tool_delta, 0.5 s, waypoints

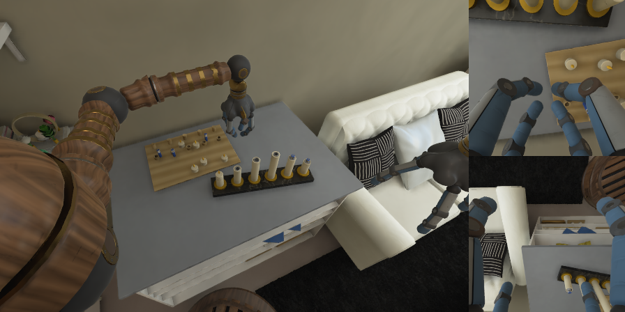R 519 528 302, 1 100 1, -93 1 38, 195, tips 0 -110 179, 109 0 179, 0 109 179, -109 0 179. L 13 637 672, 0 100 0, -52 0 -85, 27, tips 0 24 179, 23 0 179, 0 -23 179, -24 0 179. Base. Head 22 50. Camera 806, 0 77 64, 100 0 0

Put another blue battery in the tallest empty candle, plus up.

R500500500r500500500 L312503576501500495500t500500500i500500500m500500500r500500500 B500500500
